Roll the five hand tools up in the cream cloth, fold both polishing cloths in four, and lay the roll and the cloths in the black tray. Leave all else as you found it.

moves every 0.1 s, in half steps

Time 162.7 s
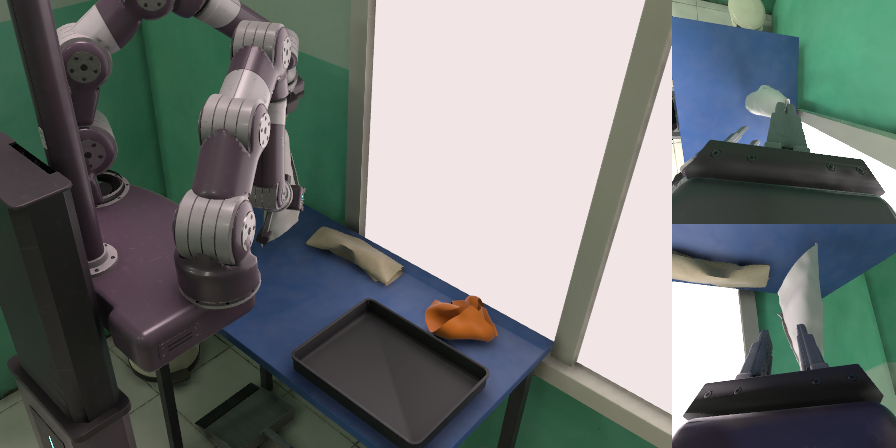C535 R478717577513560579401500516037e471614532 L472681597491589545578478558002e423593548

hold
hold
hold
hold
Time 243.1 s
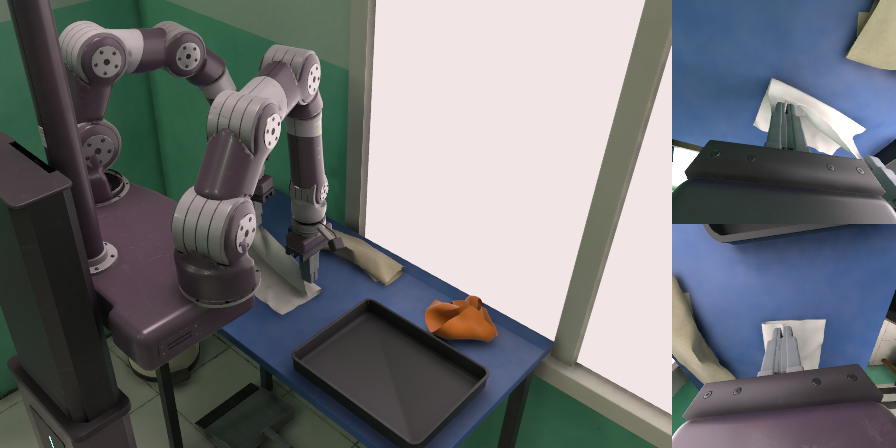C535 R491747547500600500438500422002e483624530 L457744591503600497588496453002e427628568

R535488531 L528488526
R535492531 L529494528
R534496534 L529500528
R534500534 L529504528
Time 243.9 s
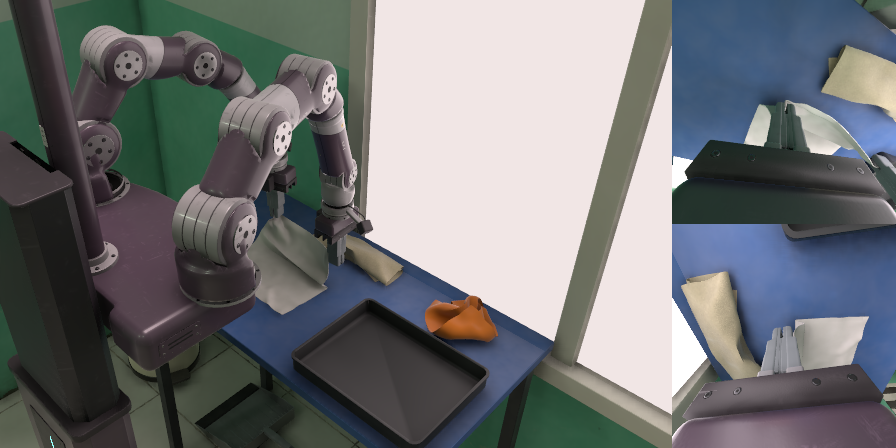C535 R505747561500600500438500422002e490628531 L469745603503600497588496453002e433635574

R507498505
hold
hold
hold
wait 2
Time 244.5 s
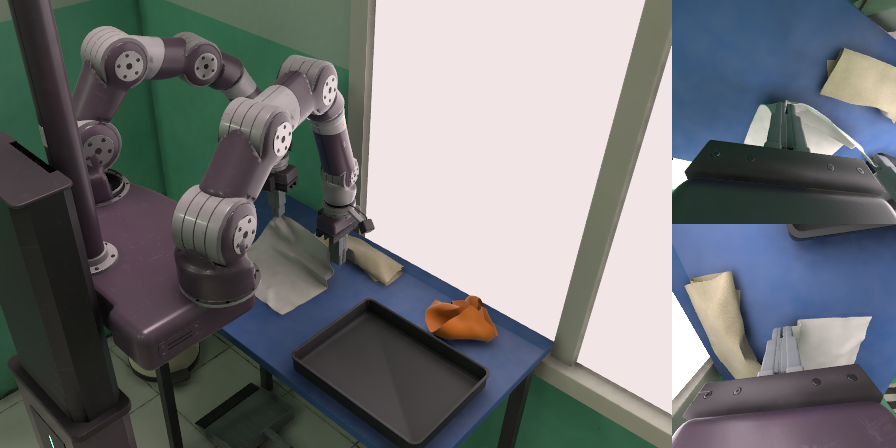C535 R505747561500600500438500422002e490629531 L469745603503600497588496453002e433635574

R493498495 L496496495
R487498487 L490494490
R478498479500502500500 L484492482
R472498474 L477492477501500502500
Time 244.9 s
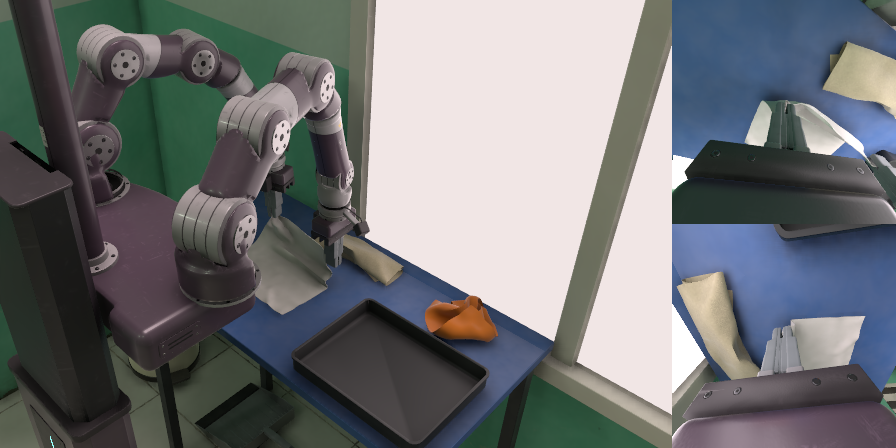C535 R502747558500600500437500422002e489627531 L467744601503600498588496453002e432634573

R467498467 L472494474
R466500466 L473496473
R467504467 L473500473
R469508466 L472506474
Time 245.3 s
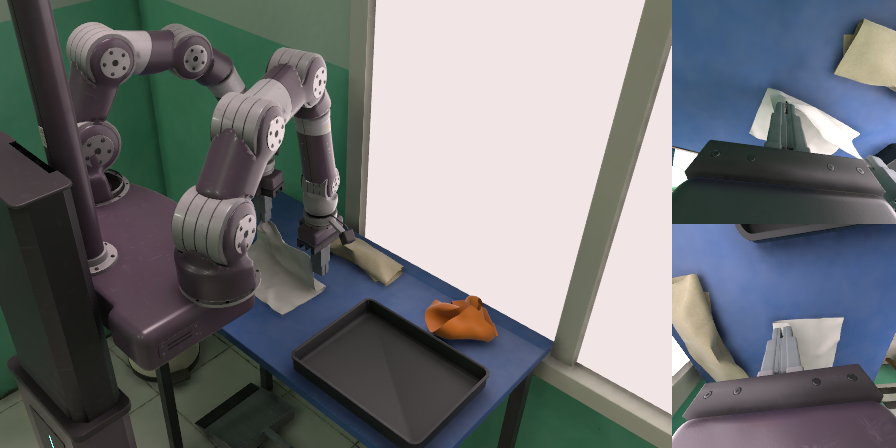C535 R495748552500600501437501422002e486625530 L461744595503600498588497453002e430630570

R469512466 L473510475
R468514469 L473514473
R469516471 L475518474
R468518469498500501500 L474520477
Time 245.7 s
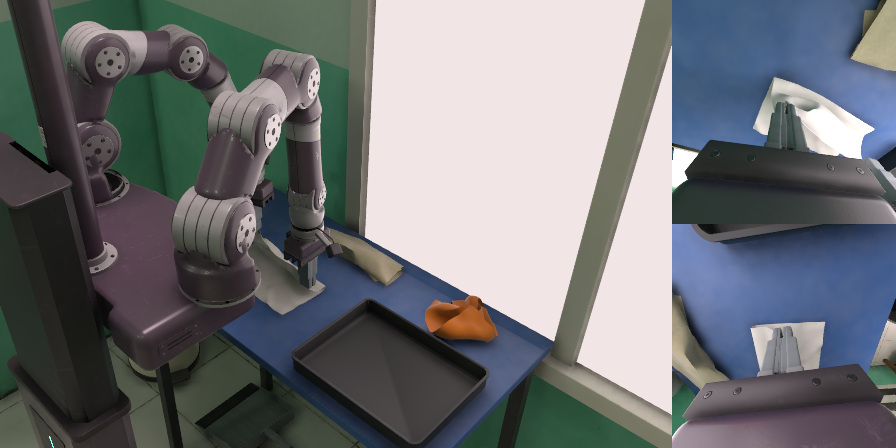C535 R488751545500600500437500422002e483626531 L455748590502600498588497453002e428630568

R469520471 L474522477
R469522471 L478522479
R473526473 L477526477
R475528474 L478530479
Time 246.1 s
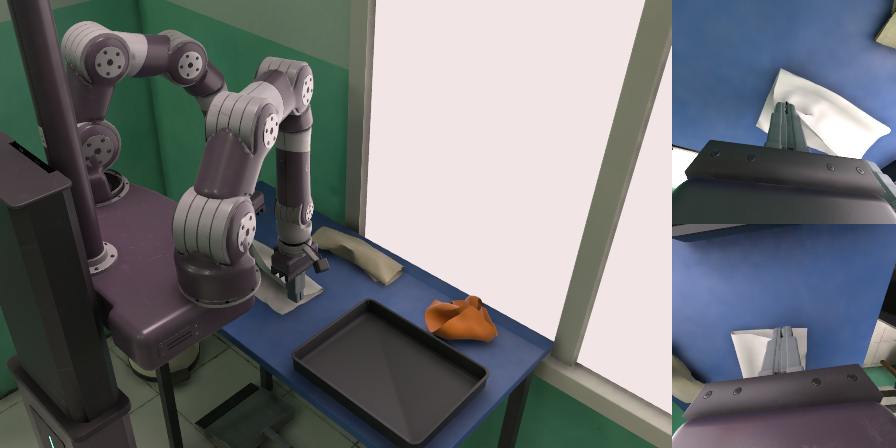C535 R482757539500600500437500422002e480630532 L450754585502600498588497453002e428632568

R477526477 L480532480
R480526480 L484530482
R486520485 L487524487
R493512491 L494514492
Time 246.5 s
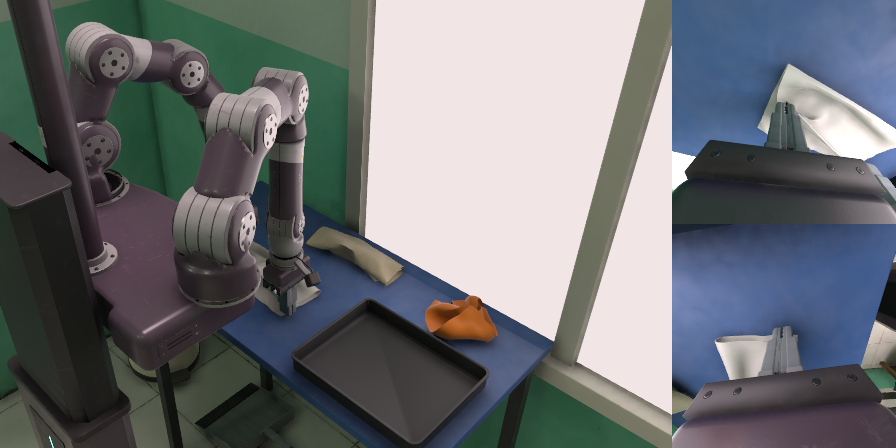C535 R479762536500600500437500422002e478635534 L447760583502600498588497453002e428637568

R495504494 L496506495
hold
hold
hold
R502498499502500499522 L499498498500500500522
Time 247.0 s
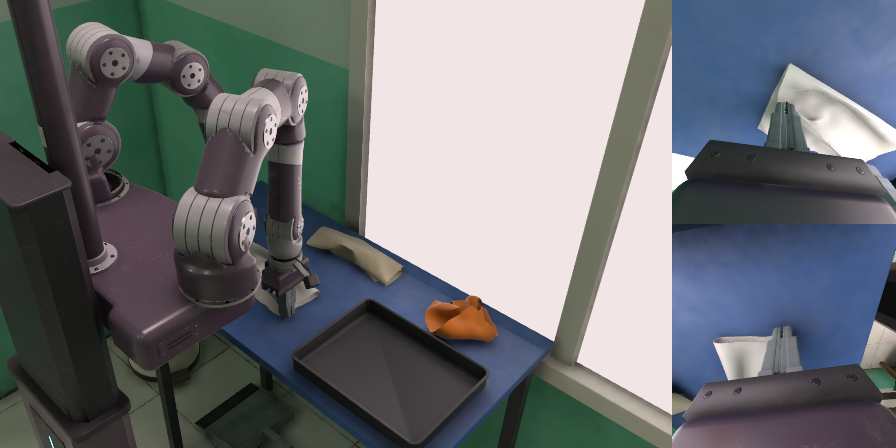C535 R478763535500600500437500422002e478636534 L447761582502600498588497453002e428638568

hold
R499498498500500500500
hold
hold
